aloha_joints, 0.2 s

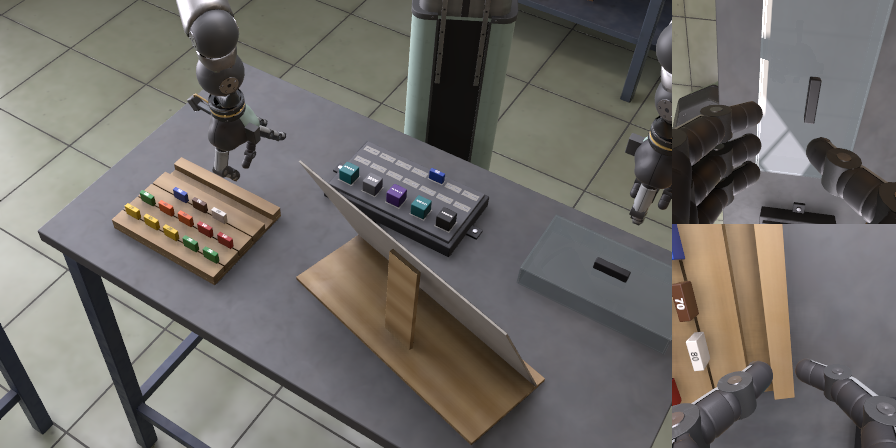R joints 91 61 -117 95 -66 2 -28, 472 -401 958, -8 3 -100, -88 47 8, 14, tips 0 -17 144, 23 102 129, 0 15 146, -23 97 134. L joints 104 33 -123 82 -70 16 -70, 587 277 1056, -6 3 -100, 89 -45 -7, 29, tips 0 24 145, 23 -23 147, 0 -23 147, -23 -23 147. Torso joints 892. Base. Camera 1553 -99 2075, -65 -8 -76, -11 99 -1
[1.820, 0.582, -2.152, 1.430, -1.226, 0.287, -1.215, 0.23, 0.000, 0.024, 0.145, 0.023, -0.023, 0.147, 0.000, -0.023, 0.147, -0.023, -0.023, 0.147, 1.580, 1.057, -2.038, 1.654, -1.158, 0.033, -0.497, 0.11, 0.000, -0.017, 0.144, 0.023, 0.102, 0.129, 0.000, 0.015, 0.146, -0.023, 0.097, 0.134, 0.892, 0.000, 0.000, 0.000]

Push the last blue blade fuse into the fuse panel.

[1.819, 0.581, -2.152, 1.428, -1.225, 0.287, -1.215, 0.24, 0.000, 0.025, 0.145, 0.023, -0.023, 0.147, 0.000, -0.023, 0.147, -0.023, -0.023, 0.147, 1.582, 1.087, -2.046, 1.523, -1.160, 0.080, -0.646, 0.12, 0.000, -0.017, 0.144, 0.023, 0.102, 0.129, 0.000, 0.015, 0.147, -0.023, 0.102, 0.129, 0.892, 0.000, 0.000, 0.000]
